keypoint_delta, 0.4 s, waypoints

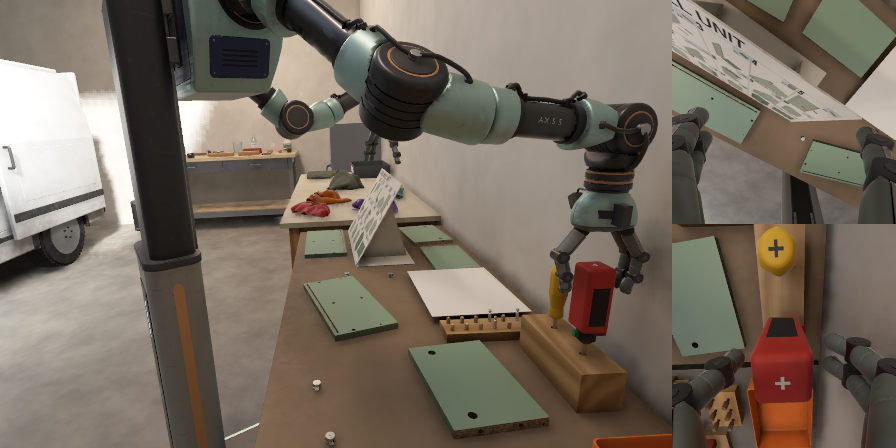R 393 261 569, -1 100 0, 100 1 4, 71, tips 0 -45 145, 12 43 147, -12 43 147. L 147 122 1287, 0 100 0, 52 0 -85, 126, tips 0 75 145, 12 -74 147, -12 -74 147. Base. Camera 458, -1 25 97, 100 4 0

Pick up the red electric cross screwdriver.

R499554500497501500506501500t500499501i500500500m500500500 L500500500499500500499500500
